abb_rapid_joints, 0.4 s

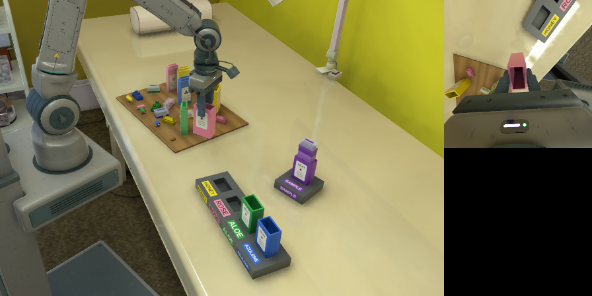R joints 7 12 -29 116 7 54 34, 407 -225 207, 0 0 -100, -96 -28 0, 34. Torso joints 514. Base. Camera -377 -1025 886, 59 55 -59, 70 -71 4
MoveAbsJ [7.3,12.5,-28.9,115.7,7.2,53.7,33.7], vmax, fine, tool0;
g_MoveTo 33.7;
Set_torso [513.7];
Set_base [0.0,0.0,0.0];

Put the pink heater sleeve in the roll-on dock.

MoveAbsJ [15.9,20.7,-36.4,111.2,14.6,52.8,32.5], vmax, fine, tool0;
g_MoveTo 30.6;
